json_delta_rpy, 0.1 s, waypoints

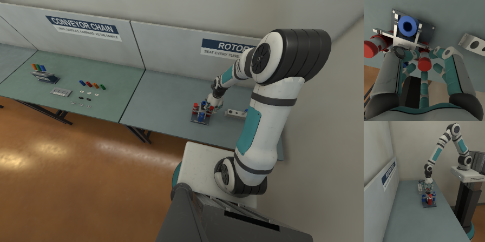R 501 102 970, 0 0 -100, -56 -83 0, 44, tips 0 -30 146, 28 -9 146, 18 24 147, -17 24 147, -28 -9 146. Base. Camera 2 202 1723, 41 10 -90, 24 -97 0

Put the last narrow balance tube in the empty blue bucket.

{"arm": {"position": {"x": 0.5, "y": -0.1, "z": 10.9}, "rotation": {"roll": 0.1, "pitch": 0.0, "yaw": 0.0}, "thumb": {"thumb_x": 0.0, "thumb_y": 0.0, "thumb_z": -0.2}, "index": {"index_x": 0.2, "index_y": -0.2, "index_z": 0.0}, "middle": {"middle_x": -0.4, "middle_y": -0.6, "middle_z": -0.1}, "ring": {"ring_x": 0.0, "ring_y": 0.2, "ring_z": 0.0}, "little": {"little_x": -0.4, "little_y": 0.1, "little_z": 0.0}}, "base": {"forward": -0.3, "left": 0.2, "turn_left": 0.1}}
